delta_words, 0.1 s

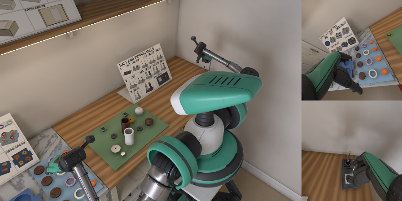R 354 810 1369, -19 90 39, 89 -1 46, 15, tips 15 26 124, 15 69 126, 6 43 74, -10 41 65, -22 39 59. L -334 798 481, 0 100 0, 88 0 -47, 96, tips 15 12 123, 21 -106 124, 4 -106 125, -13 -107 122, -28 -104 102. Base. Camera 1037, 0 65 76, 100 0 0

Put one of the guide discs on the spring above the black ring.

R left 35 up 2 near 3 ccw 10 open 1t500500500i500499500m500500500r500499499l500500499 L right 0 B500500500
